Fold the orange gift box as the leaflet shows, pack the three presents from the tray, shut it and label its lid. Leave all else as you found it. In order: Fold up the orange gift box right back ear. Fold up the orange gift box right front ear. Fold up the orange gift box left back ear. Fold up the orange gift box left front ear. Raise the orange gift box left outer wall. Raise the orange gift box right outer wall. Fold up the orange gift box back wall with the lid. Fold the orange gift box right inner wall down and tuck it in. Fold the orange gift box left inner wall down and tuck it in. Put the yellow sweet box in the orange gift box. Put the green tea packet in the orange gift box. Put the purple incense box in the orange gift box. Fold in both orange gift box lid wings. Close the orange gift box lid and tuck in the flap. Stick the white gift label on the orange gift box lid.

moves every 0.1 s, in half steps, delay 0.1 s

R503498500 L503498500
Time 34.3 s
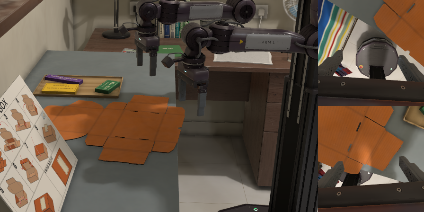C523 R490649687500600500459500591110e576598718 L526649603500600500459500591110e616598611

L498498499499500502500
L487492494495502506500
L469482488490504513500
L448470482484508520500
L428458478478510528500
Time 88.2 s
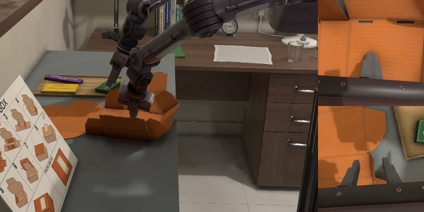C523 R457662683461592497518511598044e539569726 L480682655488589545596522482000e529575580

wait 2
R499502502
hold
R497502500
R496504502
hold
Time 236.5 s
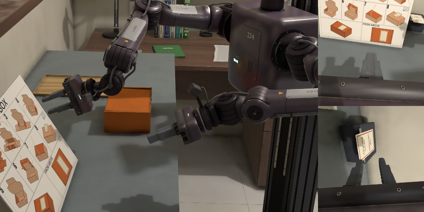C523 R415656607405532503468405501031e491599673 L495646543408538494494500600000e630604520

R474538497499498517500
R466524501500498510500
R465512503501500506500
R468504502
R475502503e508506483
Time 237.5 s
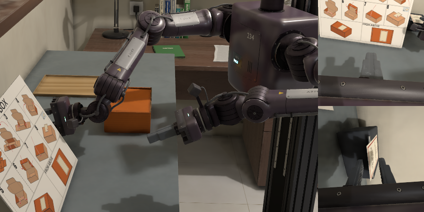C523 R403665606402521503479402500031e494604666 L495646544408538494494500600000e630604520

hold
hold
hold
hold
R505504504
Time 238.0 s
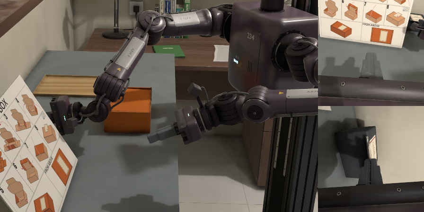C523 R403664606402520503480402500000e494604666 L495646544408538494494500600000e630604520

R512500502
R522496502
R534484502
R540468504498500499500
R543448504498500496500 L503498502
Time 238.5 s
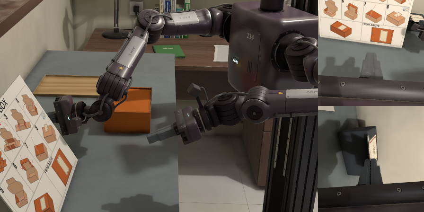C523 R408662606402520502480402500000e493601669 L495646543408538494494500600000e630604520

R544434502499500494500e496466517
R537436502
R529450502500500497500
R516474502
R505490504
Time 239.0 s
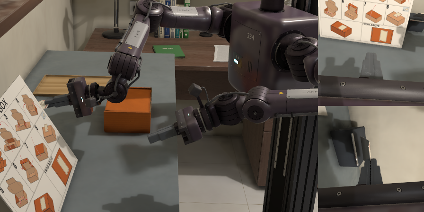C523 R418647606403524502476403501000e492595674 L495646543408538494494500600000e630604520

hold
hold
R525498507 L481498498498502496500
R550498511 L464496494497504495500
R547498512500498500500 L463496496497506495500
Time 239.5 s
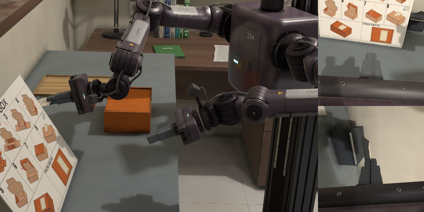C523 R421647607403524502476403501000e491596675 L492646543408539495495501600000e626606518

R538498510 L471498498498506493500
R539498506500498500500e504494488 L476498498498506493500
R543500501500496500500e526434452 L477498497497504495500
R537494509e539406442 L478498495497504495500
R539490516e541424448 L478498495496506492500
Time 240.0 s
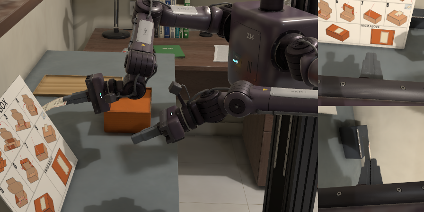C523 R432647608403524498476403500000e495586668 L484646541410544498500504600000e618609516

R563496514500498500500e556426440 L471500498493512487500
R584498511500492500500e573424431 L473500499491516480500
R588496496499486502500e569444440 L490500500491516480500
R584498472499480502500e553468453 L505502504491518480500
R571502444499472502500e537488463 L511502506490518477500
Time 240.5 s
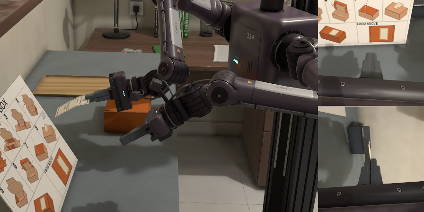C523 R451646608403523490478403498000e511569654 L479646540418558506514510599000e607610515

R556506427500468503500e523500475 L511502509490518477500
R546506419499466504500e499514492 L507500513489518478500
R542504416498464503500e474524513 L505496517489518478500
R539504416498464503500e462526526 L505490522490516477500
R535504421499464504500e467520525 L508484529489516478500
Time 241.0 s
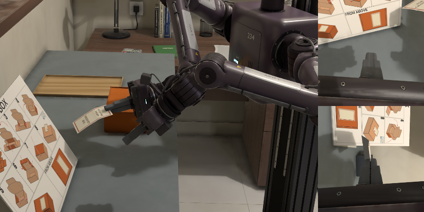C523 R465648586410520461482402493000e510572653 L481647543434574512533514593000e595608516

R531502435499470504500e482508516 L511482532491514483500
R525498453498478503500e495496509 L513484526494510488500
R516498477499488502500e500494503 L509490515
hold
hold
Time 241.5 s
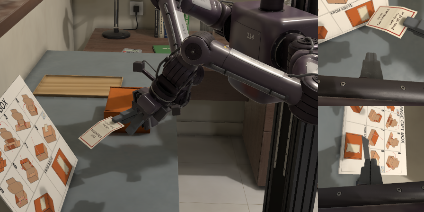C523 R471648573419517444486401490000e507573655 L483643548444582513543515589000e589605517

hold
R500498503 B499500499
B497500492
B491500480
L503496505498500499500 B485501467
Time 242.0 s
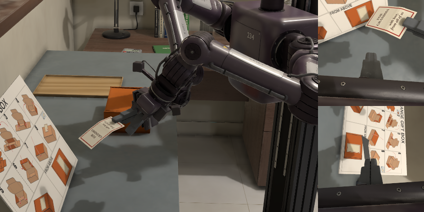C523 R470649575418517445486402490000e509573659 L482643550444582515544515588000e587605517

B479502455
B475502445
B472502437
B469503431
B467503427
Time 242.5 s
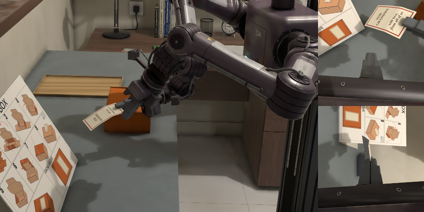C523 R471648606409517462484401493000e527573681 L478643579449582525561515578000e572605527

B467503426
B468503427
B470503431
L500500500 B472503437
B476502445
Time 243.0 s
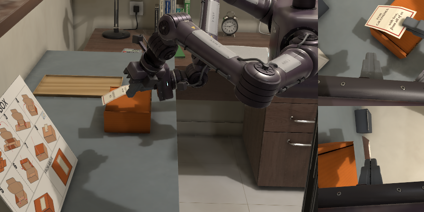C523 R481648647402517489483401498000e555573703 L480643619457582538580515558000e557605542

B480502455
B485501467
B491500480
hold
hold
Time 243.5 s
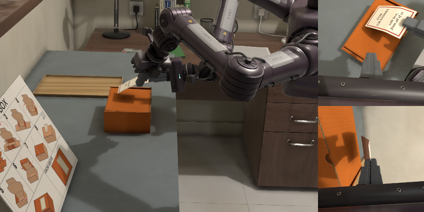C523 R490648664401517502483401500000e568573709 L486643637463582543587515547000e553605550

hold
hold
hold
hold
hold
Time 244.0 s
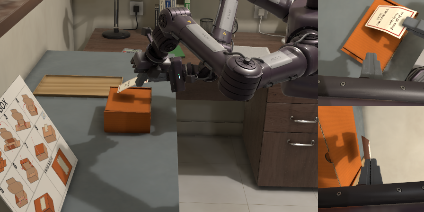C523 R490648664401517502483401500000e568573709 L485643637463582543587515547000e553605549

hold
L494496513495504496500
R503498500e498506509 L485492529489510494500e461478548
R500498500e496510515 L475488544483514492500e448456571
R500500500e496510512 L469484552480516489500e446438590
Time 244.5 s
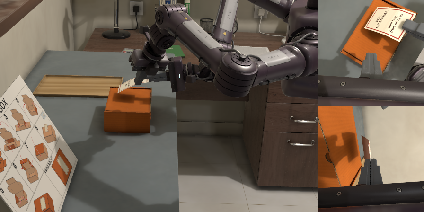C523 R490648664402517502483401500000e568574711 L483643640468586540590514542000e546600558

R501498498e497508508 L469484555479518488500e452430605
R501498498e498506509 L469484552479516488500e463428614
R502498497500498500500e498506509 L475484541482514491500e476440607
R502498497e498506509 L481486531487510494500e487456587
L492492514492504497500e494478552
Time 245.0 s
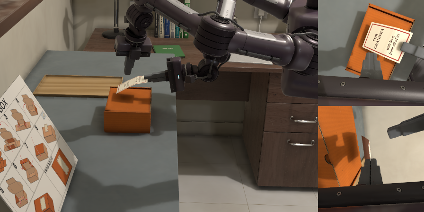C523 R489648663402517501483402500000e567576715 L474639654482594528596510525000e538583585

L499496504e498494522
hold
hold
R498512499 L494512513e498500519
R492528497499502502500 L484528526500502500500e495500535
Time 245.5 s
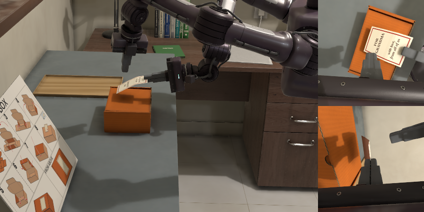C523 R489649663402517501483402500000e566577714 L473639655483595526596510524000e538581588

R491536495e486536489 L475542534e494502549
R495536496500502503500e487540497 L470550535e494510556
R501532498e491532495 L478552528
R506524499499500504500 L491550518
R506516499 L498548506
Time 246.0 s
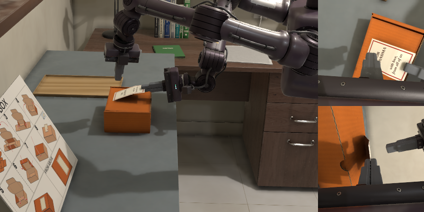C523 R487658662401516502484401500000e564586713 L466652663484595526597510523000e536585598

R506514499500500503500 L502542501
L504532501
L504522501
L504522501
L504526501
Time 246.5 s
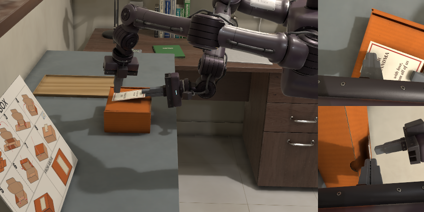C523 R487661662401514502486401500000e563588712 L466661663484595526597510524000e535590598

L503526500
R502498501500500500515 L503518500
L503518500
hold
hold
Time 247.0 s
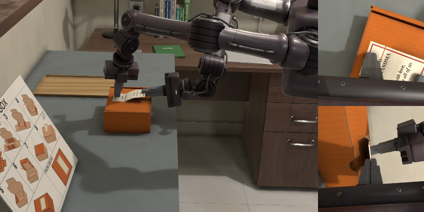C523 R487661662401514502486401500003e563587711 L466664663483595527597510524000e534591597

R502500501
hold
R502500501
R507498501
R516498500
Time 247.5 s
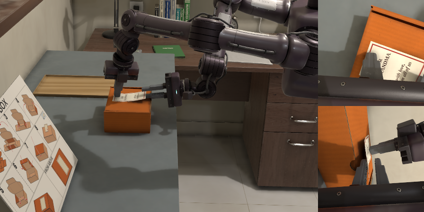C523 R488661662401514502486401500015e563588712 L466664663483595527597510524000e534591598

R523500500
R529500502
R529498502
R530498501 L503516500
R531510499500500497500 L503504500
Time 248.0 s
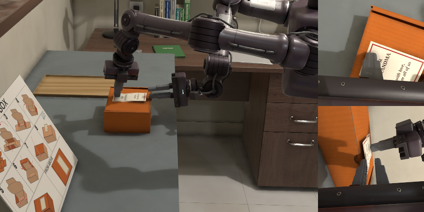C523 R495660662401514502486401500015e563592717 L466664663483595527597510524000e534591598

R530522498499500494500 L504492501
R518528499499500494500 L510482500
R507530501499500494500 L521474499
R500530500501500496500 L542480498
R494530498501500496500 L554496500
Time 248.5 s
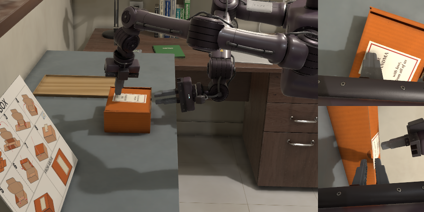C523 R499667661402519502481402501015e562597718 L468661663484595526597510524000e535589593

R490520500e501486467 L541512500
R489508501e502482471 L523522500
Re502488484 L512526502
R500500503 L506522502
L503514502
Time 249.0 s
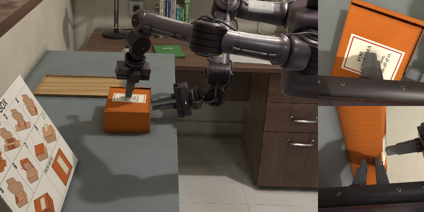C523 R496671661402520502480402500015e562595713 L476665663484595526597510524000e535591589

L504516501
L512514502
L522514502
L536514500
L548512500e504500483
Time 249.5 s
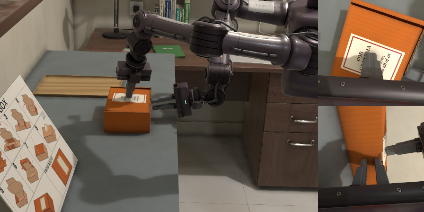C523 R496671661402520502480402500015e562595713 L477664663482595527596512524000e535591586

L553512501
L550510501
L543510501
L533508501
L523508500
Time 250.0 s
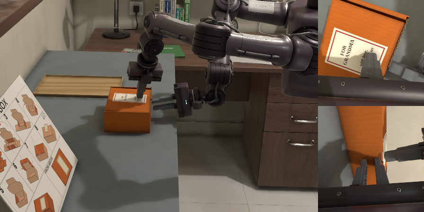C523 R497671661402520502480402500015e562595713 L486665663482595527596512524000e537591581

hold
hold
hold
R514488501500500497500 L507486501
R529476502 L507464498498502499507
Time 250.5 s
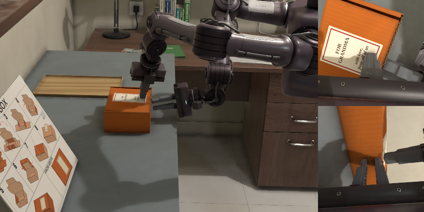C523 R497671661402521502479402500015e562595714 L488664663484595526597510524000e537590581

R536470506499500494500 L505450494
R535466510499500494507 L508452481500500500515
R528466522499500494500 L511460460500500503500e516478467
R521468535499500492520 L512466440500500503529e527470450
R517464547500500490500 L514468424500500503500e533480437
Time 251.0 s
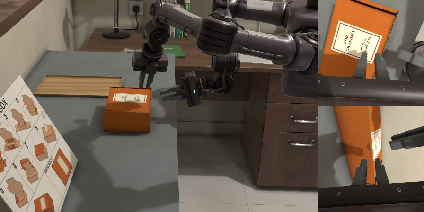C523 R505662666404528502472404501015e564595728 L490653654482595526597512523028e541584573

R515460558500500487533 L518468417499500504515e536490432
R516458564500500487500 L520468414499500504500
R517458565500500487524 L520466414499500504515e546498432
R517458565501500486500 L519468413499500504500e551490439
R517458565501500486513 L517468414499500504515e555492441
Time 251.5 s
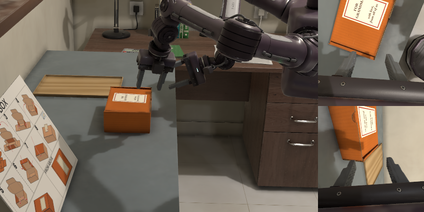C523 R508651683408539502461408500060e576577744 L494644630478594526596516523057e554582553

R516458564498500486500 L517466414501500506500e556498445
R514460562498500486507 L518468417499500504508e554502451
R513466551500500490500 L516474431499500504500
R510476539501500493500 L513482449
R505488522 L506490474
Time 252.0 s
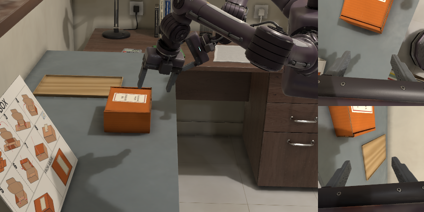C523 R512642698413549501451413500080e594569760 L498637610474593527595520523079e568584540

hold
L502498501
hold
hold
hold
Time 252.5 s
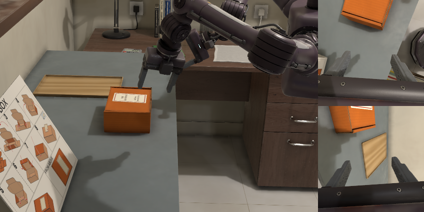C523 R512641698413550501450413500080e595569761 L498636609474593527595520523079e568584540

hold
L502496501
hold
hold
hold
hold
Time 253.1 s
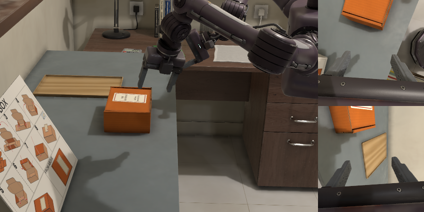C523 R512641698413550501450413500080e595569761 L498636609474593527595520523079e568584540

hold
hold
hold
hold
hold
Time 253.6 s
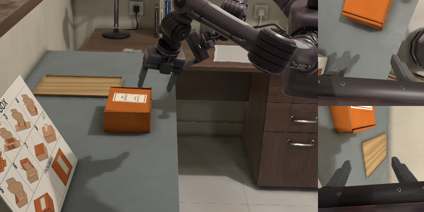C523 R512641698413550501450413500080e595569761 L498636609474593527595520523079e568584540

done
